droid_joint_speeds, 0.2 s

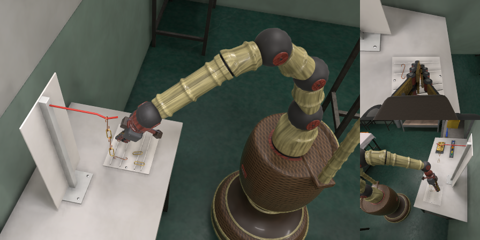R joints -5 16 26 82 -37 44 50, 726 -58 89, 31 -40 -86, -39 -88 27, 0. Torso joints 25. Base. Camera 737 744 1138, -18 -62 -76, -98 20 6

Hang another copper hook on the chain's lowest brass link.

[-0.19, 0.00, -0.01, 0.02, -0.37, 0.18, -0.29, 1.00, 0.000, 0.000, 0.000, 0.00]
